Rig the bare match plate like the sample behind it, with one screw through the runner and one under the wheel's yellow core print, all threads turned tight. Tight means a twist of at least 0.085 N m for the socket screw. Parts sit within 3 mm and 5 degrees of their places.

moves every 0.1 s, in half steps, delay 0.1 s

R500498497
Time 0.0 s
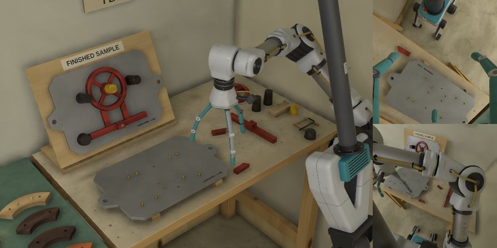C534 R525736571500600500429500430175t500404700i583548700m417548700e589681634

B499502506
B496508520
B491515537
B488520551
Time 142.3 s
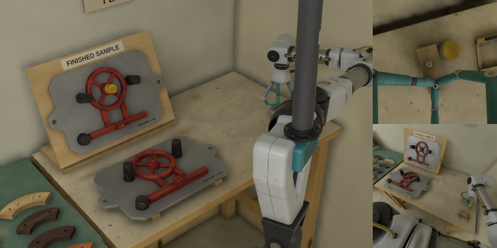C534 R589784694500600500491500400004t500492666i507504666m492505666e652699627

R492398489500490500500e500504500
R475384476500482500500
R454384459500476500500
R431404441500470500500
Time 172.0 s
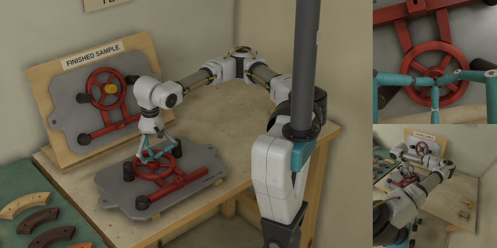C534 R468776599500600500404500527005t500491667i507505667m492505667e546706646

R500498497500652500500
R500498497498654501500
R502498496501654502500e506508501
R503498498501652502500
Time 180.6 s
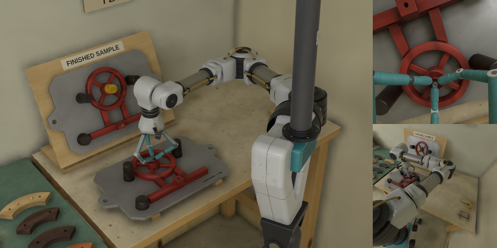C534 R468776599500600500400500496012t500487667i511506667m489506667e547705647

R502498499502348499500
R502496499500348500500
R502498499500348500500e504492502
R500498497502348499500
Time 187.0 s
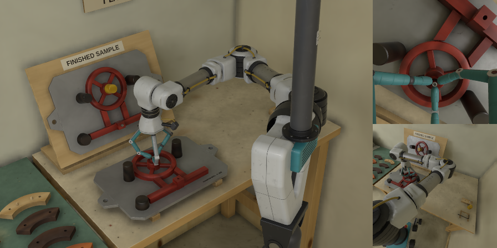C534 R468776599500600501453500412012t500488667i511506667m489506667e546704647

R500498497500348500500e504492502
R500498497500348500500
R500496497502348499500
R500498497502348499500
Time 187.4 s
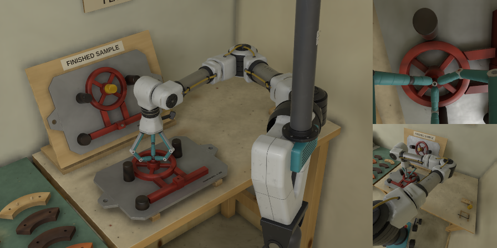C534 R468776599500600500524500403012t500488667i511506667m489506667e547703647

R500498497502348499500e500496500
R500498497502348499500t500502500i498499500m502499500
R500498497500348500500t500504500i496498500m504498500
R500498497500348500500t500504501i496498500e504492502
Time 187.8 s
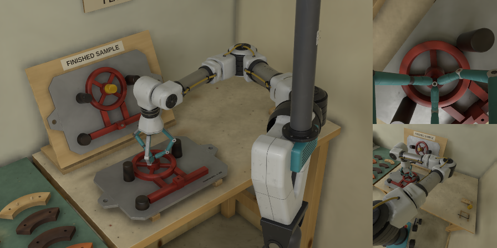C534 R468777599500600500593500462007t500490667i509505668m492505667e546702647

R500498497500348500500t500499500i496498500m504498500
R502498496502364499500t500501499i498498499m501499500
R502498496502440499500t500504497i496496496m504498497
R500498497500530500500t500507497i493495495m506497496
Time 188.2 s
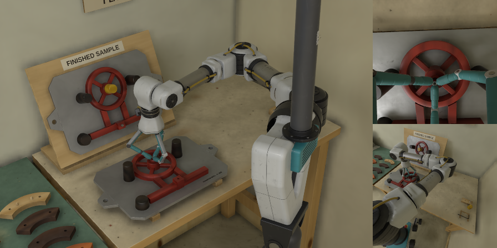C534 R468776599500600500598500520005t500491667i508505667m492504667e546701647

R500498497500600500500t500506497i493494495m507497496e504504502
R500498497500634500500
R500500497500646500500
R500500497500650500500i492495495e504504502
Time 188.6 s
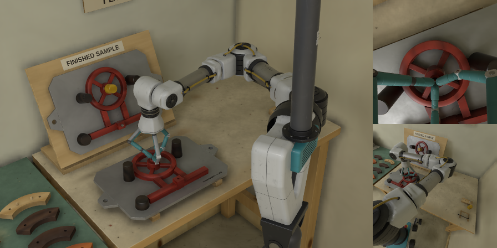C534 R468776599500600500592500462003t500493665i508505667m493504667e546702647

R502500499500652500500t500502500
R502500499500652500500
R502500499500652500500
R502500499498652501500e506506501
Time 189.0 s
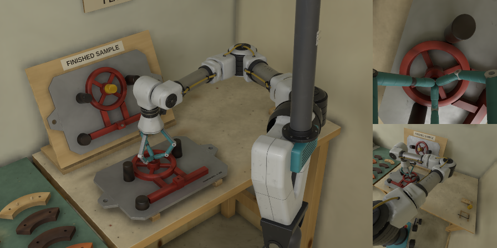C534 R468776599500600500534500406003t500493665i508505667m493504667e546703647

R502500499500652503500m507497495
R503500498501652502500
R503500498500652500500
R502500496498652501500e504506502
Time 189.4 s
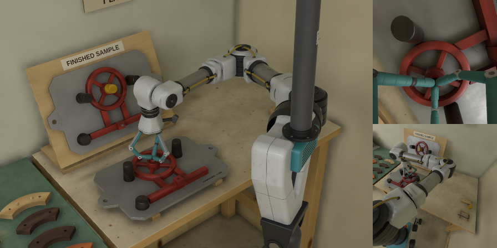C534 R468776599500600501444500417003t500493665i507505667m493504667e546704646

R502500496498652501500
R502500496498652501500
R502500496500652500500
R502500496500652500500t500501501i493494495m508498495e503506500
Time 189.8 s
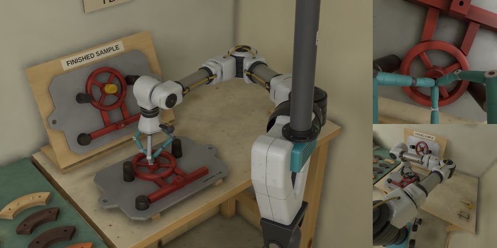C534 R468776599500600500403500476003t500493665i507505667m493504667e546705646

R502500496501652502500
R502500496500652503500
R502500496500652503500
R502500496498652501500e507506503
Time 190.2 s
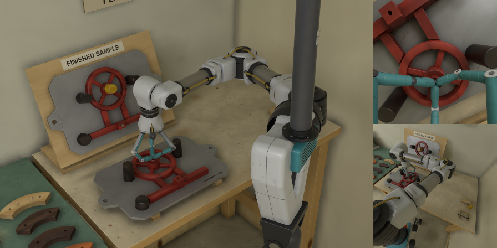C534 R468776599500600500417500556003t500493665i508505667m493504667e547706646

R501500494500652500500m508498494
R501500494500652500500
R501500494500652500500
R501500494501644502500
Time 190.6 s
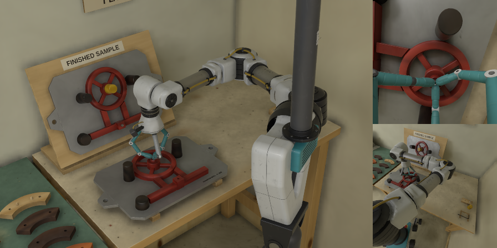C534 R468776599500600500485500599003t500493665i508505667m494505666e547707646

R501500494501606502500
hold
R499500496500526500500
hold
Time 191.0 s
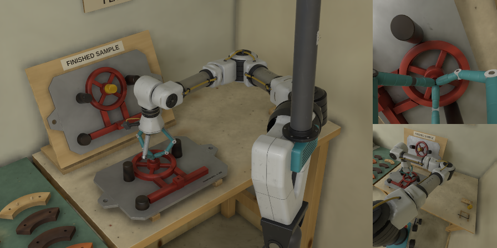C534 R468776599500600500531500595004t500493665i508505668m494505666e547708646

Rt500501501i491495494m507496495
hold
R500498497
hold
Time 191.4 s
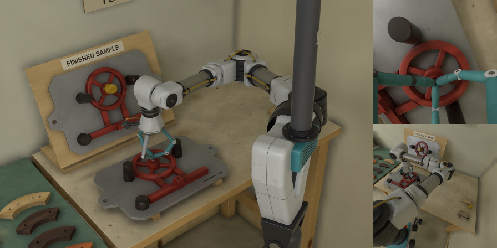C534 R468776599500600500532500595003t500493666i508505668m494505666e547708646

hold
hold
R500498497500500500500
hold
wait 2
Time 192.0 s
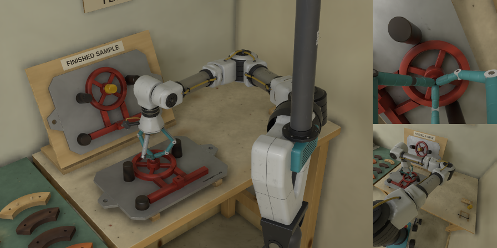C534 R468776599500600500532500595003t500493666i508505668m494505666e547708646

Ri491496493
R499500496i496498497m503498498
R499500496501490502500t500500499i500500501m501500500
R499502496502452499500t500499500i502500501m499501500
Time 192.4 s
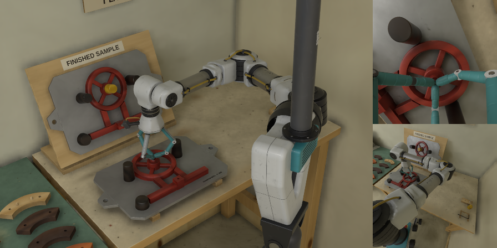C534 R468776599500600500531500595003t500493666i507505667m493505666e547708646

R499502496502408499500t500498500i503501501m498501500
R499500496502374499500t500497500i503501500
R500498497500358500500t500497500m498501500e504492502
R500498497500352500500
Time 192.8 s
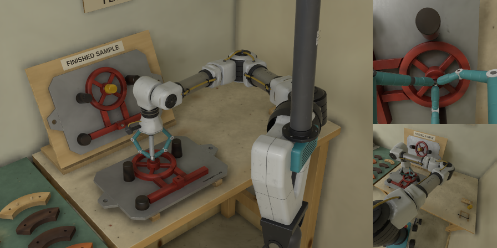C534 R468777599500600500474500597009t500490666i510506668m491506666e546708646

R500498497500350500500
R502498496502348499500t500500501
R500498497502348499500t500499501m499500501e505492504
R502498499502348499500t500499501
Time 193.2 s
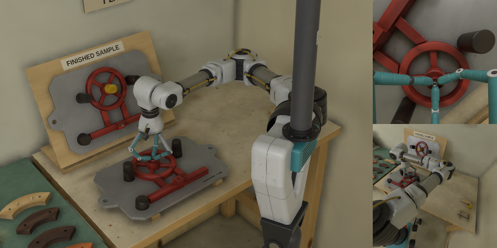C534 R468777599500600500411500546010t500489666i511506668m490506666e546707646

R500498497500348500500t500499501
R500498497500348500500e505488504
R500496497500348500500
R500496497502348499500
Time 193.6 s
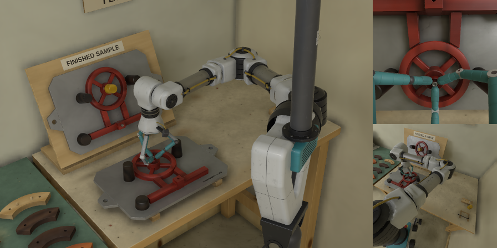C534 R468776599499600500406499465011t500488667i511506668m490506667e547705647

R500498497502348499500
R500498497502348499500
R500498497502348499500e500494500
R500498497502348499500
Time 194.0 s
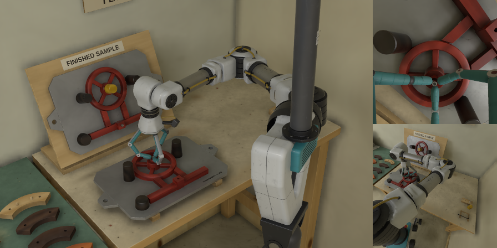C534 R468777599500600500463500407011t500488667i511506668m490506667e546705646

R500498497500348500500
R500498497500348500500
R502498499500348500500e504492502
R500498497502348499500
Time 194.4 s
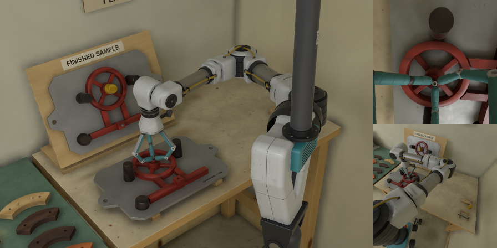C534 R468777599500600500553500415011t500488667i511506668m490506667e546704647

R500498497502348499500t500503500i498498500m502498500
R502498496500348500500t500505500i496497500m504497500
R500498497500348500500t500505500i496497500e504496502
R500498497500348500500t500499500i499500500m504498500
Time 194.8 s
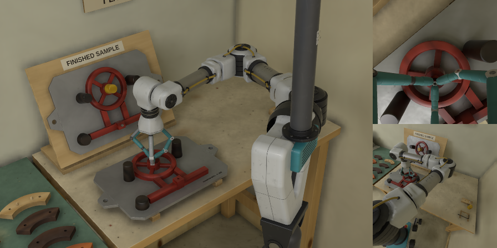C534 R468777599500600500598500482006t500491668i508505668m492504668e546703647

R502498496500364500500t500502498i497498498m502499498
R500498497500440500500t500505497i495497496m505498497
R500498497500530500500t500507495i492494494m507497495e504498502
R500498497501600502500t500505497i494495496m506497497
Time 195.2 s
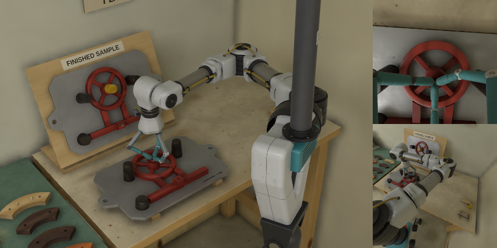C534 R468777599500600500599500516005t500492666i508505667m493504667e546702647

R500498497501634502500t500503499i495496497m505498497
R500500497500646500500t500502500i493497496m505497496
R500500497500650500500t500503499m505496496e504504502
R500500497500652500500i492497495m506496496
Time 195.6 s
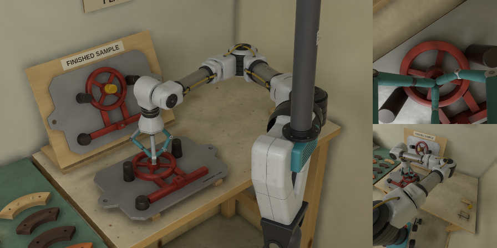C534 R468776599500600500583500444003t500494665i509504667m493504666e546703647

R500500497500652500500
R500500497498652501500m506496497
R502500496498652501500e507506503
R502500496500652500500
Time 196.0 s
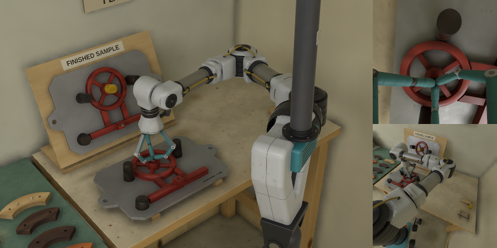C534 R468776599499600500503500400003t500494665i508504667m493504666e546704647

R502500496500652500500
R502500496500652500500
R502500496500652500500
R502500496500652500500e503508500
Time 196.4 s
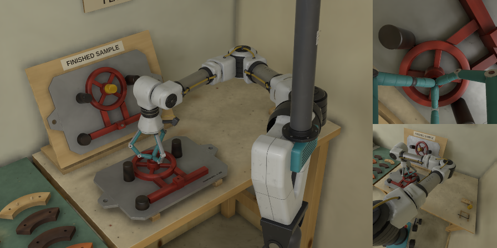C534 R468776599500600500428500431003t500494665i508504667m493504667e546705646

R502500496500652500500
R502500496501652502500t500504498i493496496m506497497
R502500496501652502500e507508503
R502500496500652503500
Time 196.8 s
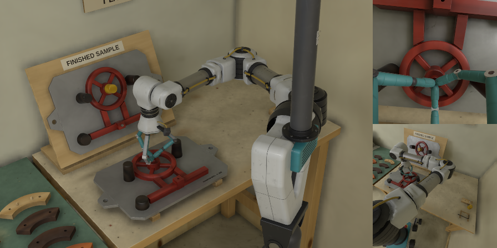C534 R468776599500600501400500496002t500494665i508504667m493504667e546706646

R502500496498652501500
R502500496498652501500e507506503
R502500496500652500500
R501500494500652500500
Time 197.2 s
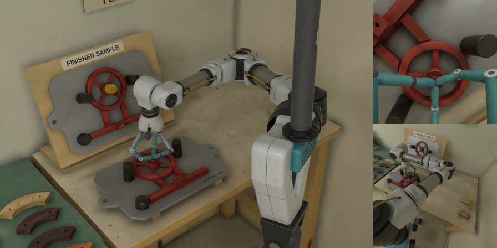C534 R468776599500600500430500572002t500494665i508504667m493504667e547707646

R501500494500652500500
R501500494501652502500e503510500
R501500494501644502500
R501500494500606500500
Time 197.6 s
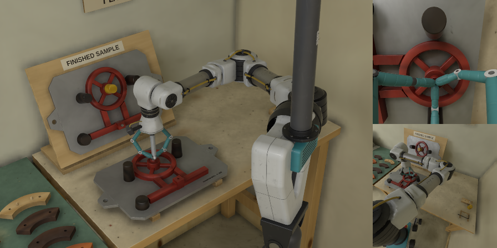C534 R468776599500600500506500600002t500494665i508504667m493504667e546708646

R499500496500562500500
Rt500505497i494495497
hold
hold
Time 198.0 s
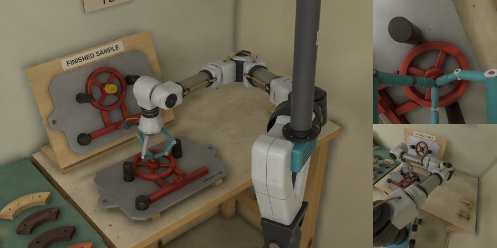C534 R468776599500600500532500595002t500494665i508504667m493504667e546709646

hold
R500498497500500500500
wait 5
Ri495495498
hold
hold
Rt500502499i498498499m503498499
R499500496500496500500t500499500i499500500m501500500
R499500496500470500500i501501500m499501500
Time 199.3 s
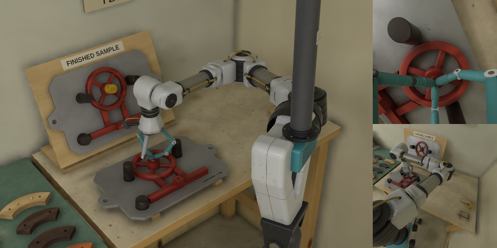C534 R468776599500600500531500595003t500494665i508504667m493505667e546709646

R499500496500430500500t500498500i502501500m498501500
R501500494502394499500t500497500i503501500m498501500
R502500496503372500500
R500498497501364502500m499501500e505490504
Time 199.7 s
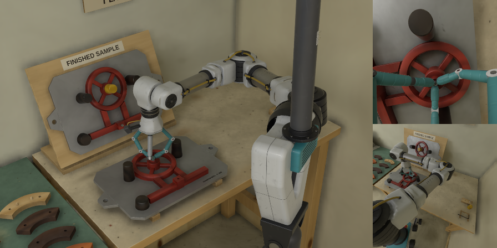C534 R468777598500600500476500597009t500491665i511505667m490506667e546709646

R500498497500360500500
R499498498500360500500
R500498497502358499500
R502498499502358499500
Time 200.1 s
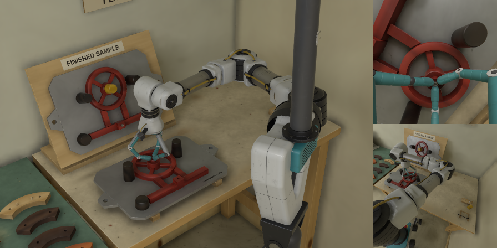C534 R468777599499600500421500561009t500490665i511505667m490506667e546708646

R502498499502358499500e504490502
R500498497502358499500
R500498497502358499500
R500498497502358499500
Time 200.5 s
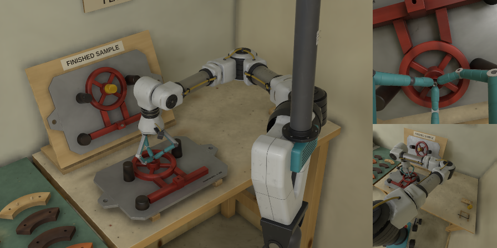C534 R468777599500600500402500478010t500490665i511505667m490506667e546706646

R500498497500358500500
R500496497500358500500e505490504
R500496497502358499500
R500498497502358499500
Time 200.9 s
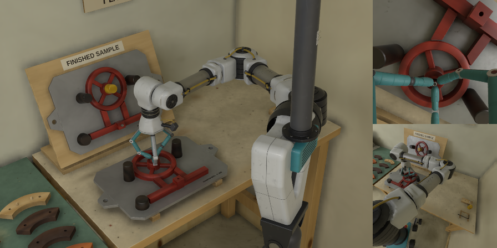C534 R468777599499600500446500416010t500490665i511505667m490506667e547705647

R500498497502358499500
R500498497502358499500
R500498497502358499500t500501500e500492500
R500498497502358499500
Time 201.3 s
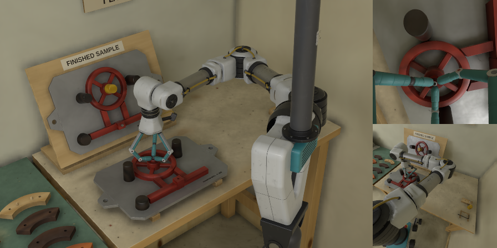C534 R468777599500600500521500402009t500491665i511505667m490506667e546705647

R500498497500358500500
R502500496500358500500
R500500497500358500500e504494502
R500498497502386499500
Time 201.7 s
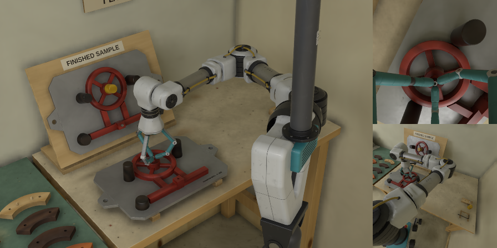C534 R468777599500600500578500437009t500491665i511505667m490506667e546704647

R500498497502428499500
hold
hold
hold
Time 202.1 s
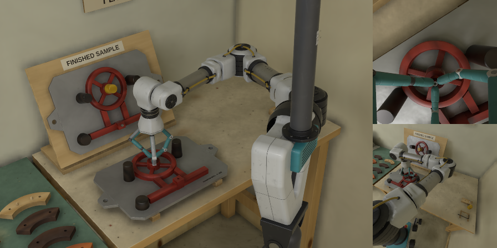C534 R468777599500600500594500465009t500491665i511505667m490506667e546703646

hold
Rt500497503i499500500
Ri495498500m504497500
R502496496t500497502
Ri500501500
Rt500503499i496498498m503498498
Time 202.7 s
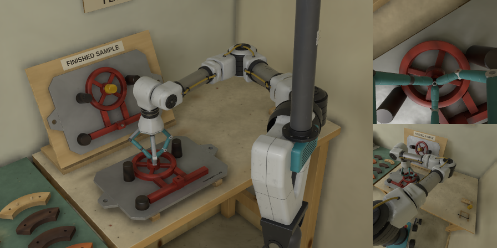C534 R468777599500600500594500465008t500488667i509505668m492504668e546703647

Rt500510494i489494492m510495493
Rt500512493i486492491m512493491
R500498497500512500500t500507496i489493493m510495494
R500498497500534500500i488492492m511494493
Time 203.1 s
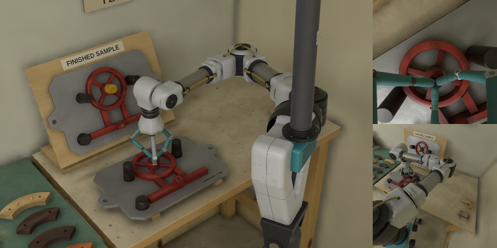C534 R468777599500600500593500464003t500493664i508505667m493504667e546703647

R500498497500554500500t500506498i487492491m512493492
R500498497500566500500
R500500500500570500500i486493491
R502500499500572500500
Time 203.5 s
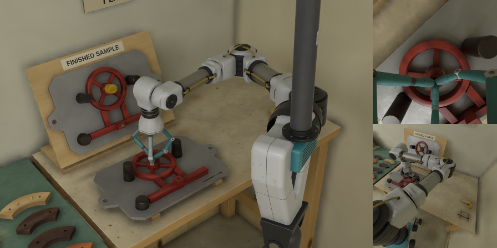C534 R468777598500600500577500436003t500492664i509504667m494504667e546703646

R502500499500572500500
R502500499500572500500t500507497i483493488m513492490e508502504
R502500499498572501500t500508496i481492487m514491489
R502500499498572501500t500509496i480491486m516490488
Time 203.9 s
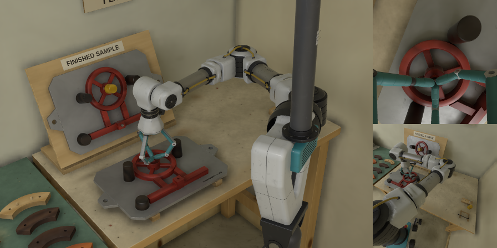C534 R468777598500600500546500411003t500493664i509504667m494504667e546704646

R503500498500572500500i479491485m516490487
R503500498500572500500
R503500498500572500500
R503500498500574500500e504500502
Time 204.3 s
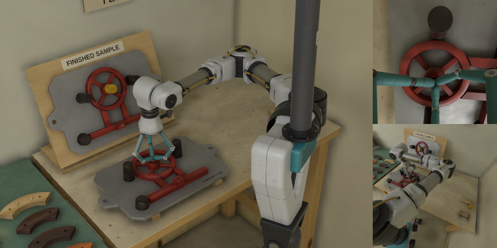C534 R468777599500600500513500401003t500493664i508504667m494504667e546705646

R503500498500574500500
R503500498500572500500
R505500496501572502500
R505500496501572502500
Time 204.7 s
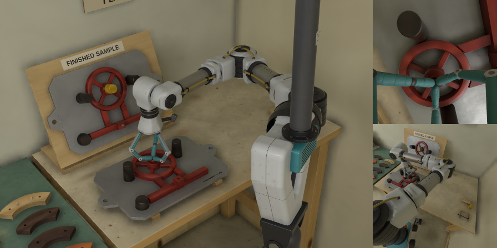C534 R468777599500600500468500405003t500493664i508504667m494504667e546705646

R505500496500572500500t500508497i478492485
R505500496498572501500
R504500495498572501500
R504500495498572501500e507502503
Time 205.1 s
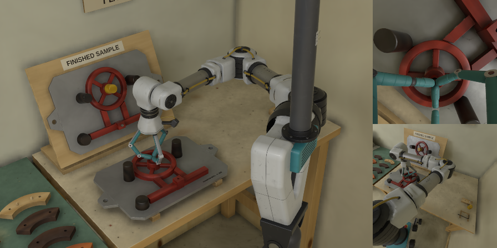C534 R468777599500600500434500425003t500493664i508504667m494505667e546706646

R504500495500572500500
R504500495500572500500
R504500495500572500500i479493484
R504500495501572502500t500507498m518489486
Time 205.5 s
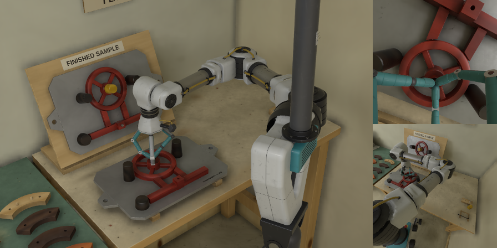C534 R468777599500600500412500452003t500493664i508504667m494505667e546706646

R504500495501572502500
R504500495500572500500
R504500495498572501500e503502500
R504500495498572501500
